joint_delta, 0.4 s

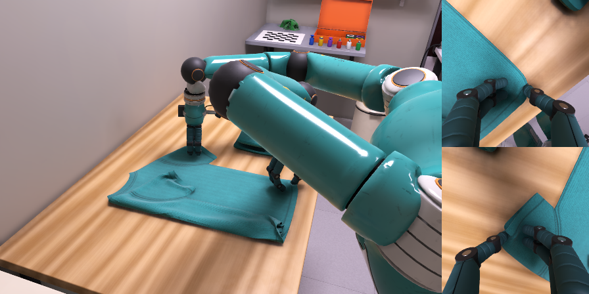R joints 101 61 -63 78 85 -91 -72, 617 -243 18, 1 0 -100, -38 93 -1, 22, tips 0 -21 145, 12 19 147, -12 19 147. L joints 140 10 -95 94 -75 67 -30, 324 -178 18, 1 -1 -100, -74 -67 0, 24, tips 0 21 146, 12 -20 146, -12 -20 146. Torso joints 336. Base. Camera 213 616 572, 30 -81 -50, -93 -36 2

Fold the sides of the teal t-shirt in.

R500495499503497499508487t500506500i500492500m500492500 L495508497503499499493487t500492500i500506500m500506500 B500500500
